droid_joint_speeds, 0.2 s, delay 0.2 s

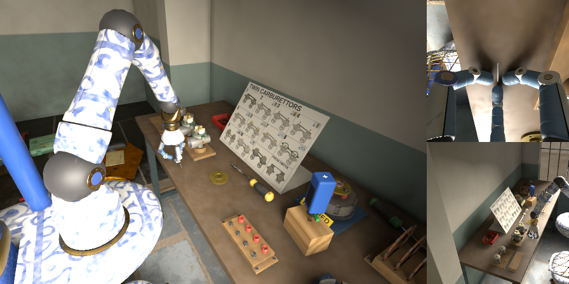R joints -42 37 0 111 0 32 73, 381 292 839, 0 0 -100, 86 -51 0, 16, tips 0 -16 132, 13 8 132, -14 7 132. Torso joints 536. Base. Camera 114 -470 1410, 44 73 -52, 86 -51 2

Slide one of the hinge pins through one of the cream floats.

[0.00, 0.00, 0.00, 0.00, 0.00, 0.00, 0.00, 0.94, 0.000, 0.019, 0.002, -0.017, -0.005, 0.002, 0.015, -0.012, 0.000, 0.000, 0.000, 0.000, 0.00]
